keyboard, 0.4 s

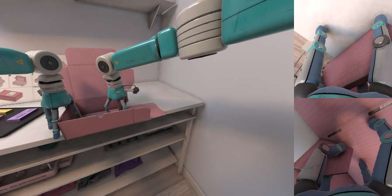R -126 234 422, 4 98 22, -82 16 -55, 48, tips 0 -4 121, 62 0 123, 0 57 123, -11 0 123. L -311 232 311, 0 100 -1, -37 1 93, 126, tips 0 72 125, 48 0 132, 0 -83 119, -52 0 131. Base. Head -21 23. Camera 1058, 0 39 92, 100 0 0

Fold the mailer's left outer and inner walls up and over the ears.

R> x15 L> d3 f14 s2 thumb 0 19 -16 index 6 0 -2 middle 0 -8 -7 ring -4 0 -1
